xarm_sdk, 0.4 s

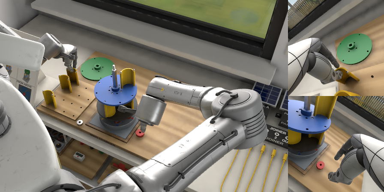R 514 159 140, -10 15 -98, 83 56 0, 23, tips 14 24 134, 16 78 136, 7 46 80, -11 43 71. L 469 621 103, 3 2 -100, -78 -63 -3, 2, tips 16 -37 134, 17 -64 136, 7 -47 80, -11 -43 71. Camera 39 -471 1086, 42 56 -72, 80 -60 0
right.set_servo_cartesian([514.2, 158.6, 139.6, 179.8, -10.1, 124.1])
right.set_gripper_position(185)
right.move_thumb(14.1, 23.6, 134.4)
right.move_index(16.2, 78.2, 135.6)
right.move_middle(7.1, 46.4, 79.9)
right.move_ring(-10.7, 43.3, 71.2)
left.set_servo_cartesian([468.8, 620.8, 102.8, -178.0, 0.0, -51.3])
left.set_gripper_position(17)
left.move_thumb(16.3, -37.0, 134.2)
left.move_index(17.3, -63.8, 135.6)
left.move_middle(7.1, -46.8, 79.8)
left.move_ring(-10.5, -43.2, 70.8)

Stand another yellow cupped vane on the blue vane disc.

right.set_gripper_position(183)
right.move_thumb(13.6, 22.9, 134.3)
right.move_index(16.2, 77.7, 135.6)
right.move_middle(7.0, 46.5, 80.1)
right.move_ring(-10.7, 43.5, 71.1)
left.set_servo_cartesian([468.8, 621.2, 94.0, -177.9, 0.0, -51.2])
left.set_gripper_position(0)
left.move_thumb(17.6, -43.0, 134.2)
left.move_index(18.4, -55.8, 135.7)
left.move_middle(7.1, -47.0, 79.4)
left.move_ring(-10.6, -43.4, 70.7)
